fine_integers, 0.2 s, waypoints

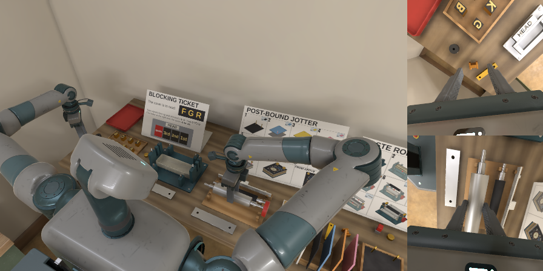R 469 -106 98, 0 0 -100, 100 0 0, 39. L 474 682 68, 0 0 -100, -67 -74 0, 63. Base. Camera -123 -306 992, 64 35 -68, 46 -89 -2
46864,-10568,9818,22196,22218,43,3927,47411,68197,6791,29264,-11327,-47,6302,0,0,0

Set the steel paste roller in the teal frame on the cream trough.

50882,5615,17740,22167,22310,60,2887,47409,68287,6705,29259,-11324,-44,6302,1,2,1
